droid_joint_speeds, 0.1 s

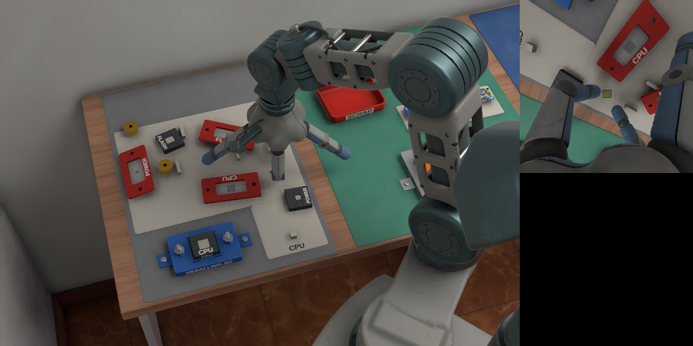R joints 83 -80 12 115 0 53 49, 419 -185 888, 0 0 -100, 61 -79 0, 33, tips 0 -26 157, 124 0 138, 0 26 158, -124 0 138. Torso joints 531. Camera -20 461 1941, 35 -47 -81, -82 -58 -1

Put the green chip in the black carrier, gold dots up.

[0.00, 0.00, 0.03, 0.02, 0.00, -0.05, 0.00, 0.82, 0.000, 0.050, 0.005, 0.000, 0.000, 0.000, 0.000, -0.029, 0.000, 0.000, 0.000, 0.000, 0.000]
